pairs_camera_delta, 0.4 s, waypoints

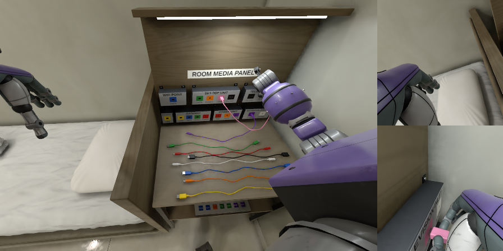R 403 -144 675, 3 23 97, 100 -8 -1, 4, tips 20 34 106, 18 60 109, 6 45 63, -10 44 55. L -320 -23 286, 0 70 72, 45 64 -62, 96, tips 15 12 123, 21 -106 124, 4 -106 125, -13 -107 122. Base. Head -27 46. Camera 1375, 0 -70 -72

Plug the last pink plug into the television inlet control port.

R: position x=+1 y=-4 z=+5 rotation rx=+0.0 ry=+0.0 rz=+0.1 grip=-4 thumb thumb_x=+3 thumb_y=+27 thumb_z=-19 index index_x=+8 index_y=-29 index_z=-25 middle middle_x=+0 middle_y=+0 middle_z=+0 ring ring_x=+0 ring_y=+0 ring_z=+0 | L: position x=+0 y=-1 z=+1 rotation rx=-0.1 ry=+0.0 rz=+0.0 | base forward=+0 left=+0 turn_left=+0.0
